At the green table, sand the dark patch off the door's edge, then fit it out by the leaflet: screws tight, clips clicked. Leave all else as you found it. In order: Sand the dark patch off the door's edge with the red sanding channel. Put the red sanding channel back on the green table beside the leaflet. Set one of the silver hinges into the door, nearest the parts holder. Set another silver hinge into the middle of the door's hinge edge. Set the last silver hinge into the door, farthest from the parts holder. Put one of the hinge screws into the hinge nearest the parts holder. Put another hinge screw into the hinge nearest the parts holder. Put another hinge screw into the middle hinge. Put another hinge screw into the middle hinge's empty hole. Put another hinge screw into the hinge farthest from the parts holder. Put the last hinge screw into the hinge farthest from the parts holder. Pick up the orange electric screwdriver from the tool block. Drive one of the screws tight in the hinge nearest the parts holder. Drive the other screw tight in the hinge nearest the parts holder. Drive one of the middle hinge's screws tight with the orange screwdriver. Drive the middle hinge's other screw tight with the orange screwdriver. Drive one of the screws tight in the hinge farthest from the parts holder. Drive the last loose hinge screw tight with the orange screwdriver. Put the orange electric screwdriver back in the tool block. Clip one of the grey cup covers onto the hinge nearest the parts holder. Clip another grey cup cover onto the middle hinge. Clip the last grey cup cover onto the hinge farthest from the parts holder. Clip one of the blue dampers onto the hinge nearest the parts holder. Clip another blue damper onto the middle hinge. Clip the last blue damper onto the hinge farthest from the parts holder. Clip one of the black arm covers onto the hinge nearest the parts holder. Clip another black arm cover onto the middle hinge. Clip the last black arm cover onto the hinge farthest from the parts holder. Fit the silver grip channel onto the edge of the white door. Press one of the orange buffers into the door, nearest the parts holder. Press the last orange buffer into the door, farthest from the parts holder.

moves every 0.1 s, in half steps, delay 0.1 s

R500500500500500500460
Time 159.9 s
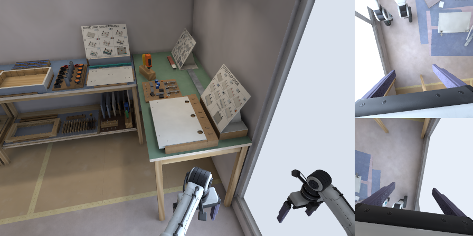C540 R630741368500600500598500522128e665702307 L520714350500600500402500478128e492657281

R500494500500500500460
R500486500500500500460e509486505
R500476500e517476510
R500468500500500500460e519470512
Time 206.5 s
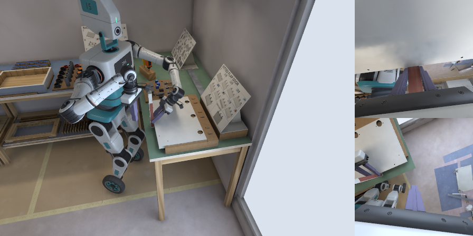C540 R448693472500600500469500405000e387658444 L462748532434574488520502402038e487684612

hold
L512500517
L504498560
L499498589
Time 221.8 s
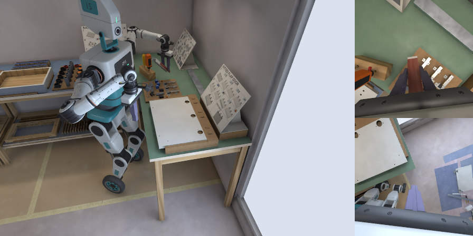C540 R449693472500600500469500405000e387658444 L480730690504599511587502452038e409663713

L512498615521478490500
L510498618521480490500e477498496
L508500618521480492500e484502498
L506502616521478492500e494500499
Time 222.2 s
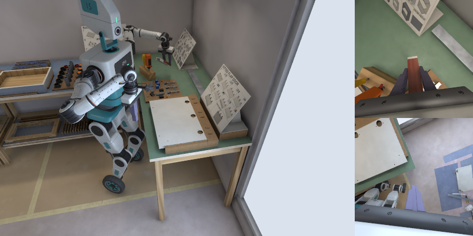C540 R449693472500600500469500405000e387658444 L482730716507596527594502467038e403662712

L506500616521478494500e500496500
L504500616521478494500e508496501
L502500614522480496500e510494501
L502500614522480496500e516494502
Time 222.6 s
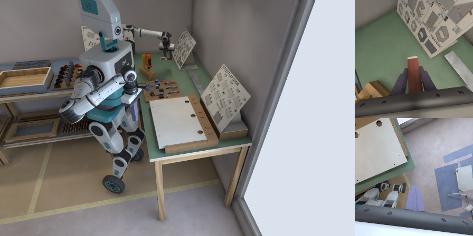C540 R448693472500600500469500405000e387658444 L482730745504589545599502486038e404661713

L500500615522478496500e523504504
L500500615522478498500
L498502615524478499500
L496502615524478499500
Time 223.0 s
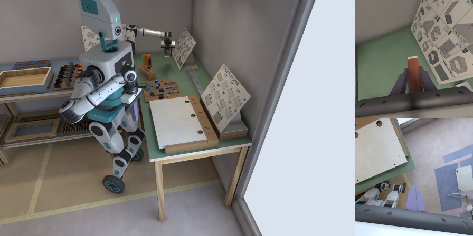C540 R449693472500600500469500405000e387658444 L482731768497582558600502502038e411661713

L498502613522480498500
L498504613522480498500e558512500
L497512609522480500500e570518497
L500538591518482498500
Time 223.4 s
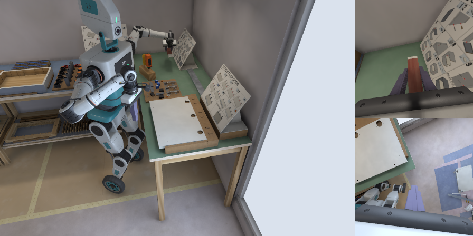C540 R449693472500600500469500405000e387658444 L480732793487572569598500518038e425663713

L501566570514486499500
L504578540510494499500
L507580513
L506570499
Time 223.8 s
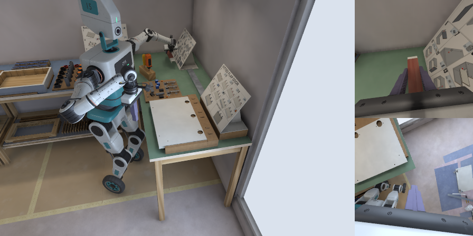C540 R449693472500600500469500405000e387658444 L480748804483566573597498524038e444668708

L506552497
L504536498
L502526498
L500514498
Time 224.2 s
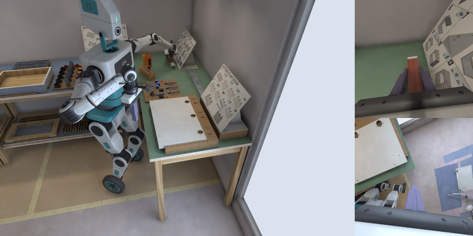C540 R449693472500600500469500405000e387658444 L481757804483566573597498524038e451674704

L500504500
hold
hold
hold
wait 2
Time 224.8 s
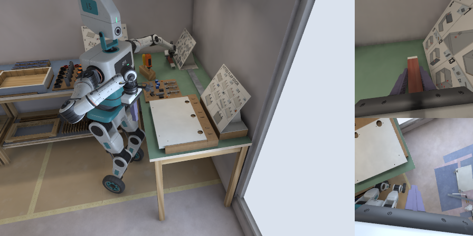C540 R449693472500600500469500405000e387658444 L481758804483566573597498524038e452675704

L498498500
hold
hold
L500500500
hold
L500500500500500500522
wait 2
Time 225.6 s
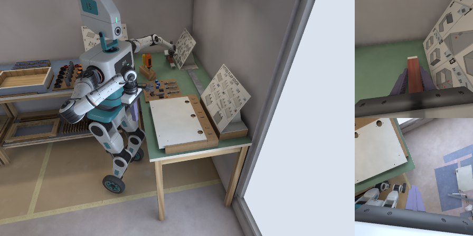C540 R449693472500600500469500405000e387658444 L480758804483566573597498524038e452674704

L500500500
hold
hold
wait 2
L500480498
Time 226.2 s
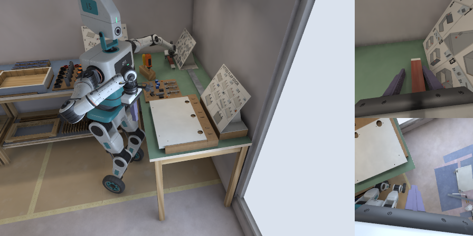C540 R449693472500600500469500405000e387658444 L480758804483566573597498524060e452674704

L499458494
L501436486498504500500
L503426474496508500500
Re498500500 L507426453494512501500e400468529
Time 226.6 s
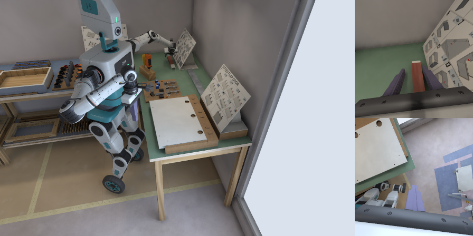C540 R449693472500600500469500405000e387658444 L481747801485567572597498522060e438666710

Re498500500 L513434432492518501500e408472520
L517450416490524501500
L520470405488526501500
L521488399486526501500
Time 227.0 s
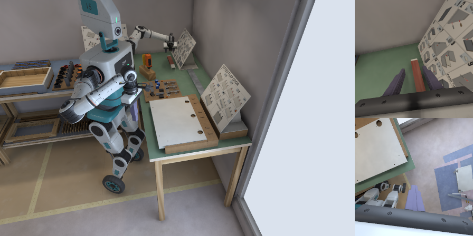C540 R449693472500600500469500405000e387658444 L484734785496572569600499507060e419660713

L521498395486528501500
L521502393486528503500e460494498
L519502393486528503500e472502499
L517502394484528504500
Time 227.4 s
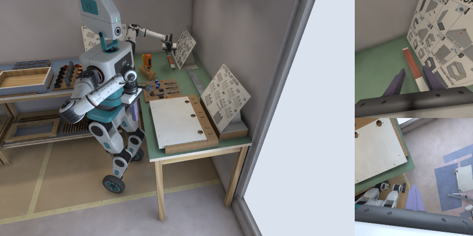C540 R449693472500600500469500405000e387657444 L489732762509578562599500486060e410659713

L513504392485528506500
L510506390485528506500
L510504390487528505500
L508506390487528507500e498502500
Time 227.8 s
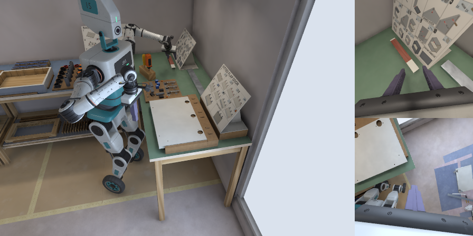C540 R449693472500600500469500405000e387657444 L492732739519584551594500465060e406657713

Re502506500 L506504391487528507500e500506500
L506504391487528507500e506504501
L503504393487528509500e516504500
L501504393487528509500e518504502
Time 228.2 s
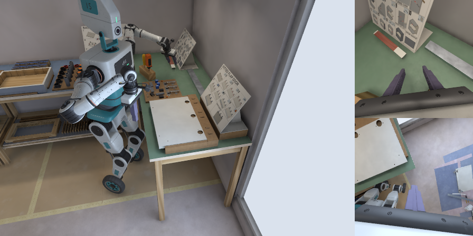C540 R449692472500600500469500405000e387658444 L493733714524589539584501446060e408658713

L499506394489528509500
L499504394489528509500
L495504394489528511500
L493504394491528511500
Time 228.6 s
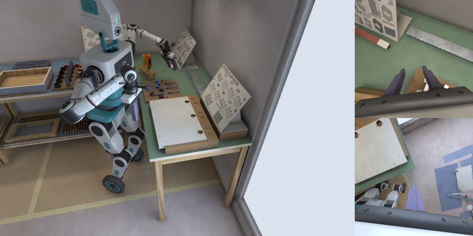C540 R449693472500600500469500405000e387658444 L493734691524593526570502429060e415659713

L491506392491528511500
L489506395491526513500
L489504397491526513500
L487506395493528513500
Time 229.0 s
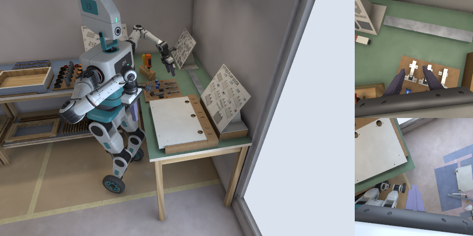C540 R449693472500600500469500405000e387658444 L490735667520597516553503415060e430661712

L485506395493528513500
L483506397493528513500
L481506397493526513500
L479506398495526513500e596514456
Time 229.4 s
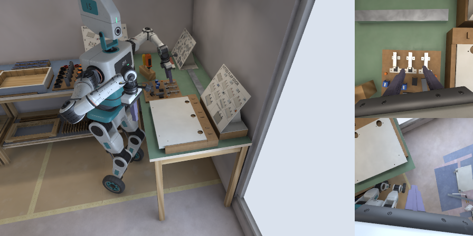C540 R449693472500600500469500405000e387658444 L486736644513599508533503406060e450665706

L481506399495526513500
L484506409495524511500
L484506421495522511500
L488504443495516509500
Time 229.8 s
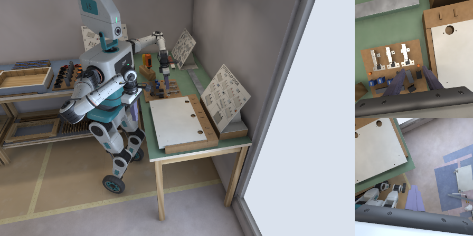C540 R449693472500600500469500405000e387658444 L482737622505600503515503401060e468668693

L492502463496510504500
L496500480498506502500
L499500494
hold
